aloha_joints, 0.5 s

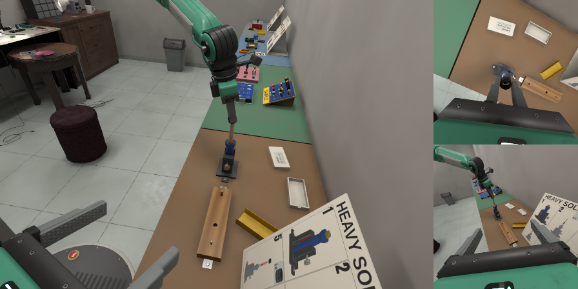R joints 1 7 1 128 -113 79 -46, 484 -97 316, 40 87 -30, 91 -41 5, 110. L joints 88 62 -108 108 -111 65 65, 581 364 224, 24 5 -97, 22 -98 0, 26. Torso joints 801. Camera 591 -228 564, -7 79 -61, 99 13 5
[1.533, 1.081, -1.879, 1.877, -1.931, 1.136, 1.128, 0.23, 0.017, 0.127, 0.013, 2.232, -1.978, 1.384, -0.811, 1.00, 0.801]

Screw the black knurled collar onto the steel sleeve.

[1.527, 1.067, -1.875, 1.841, -1.890, 1.140, 1.094, 0.00, 0.017, 0.127, 0.013, 2.232, -1.978, 1.384, -0.811, 1.00, 0.801]
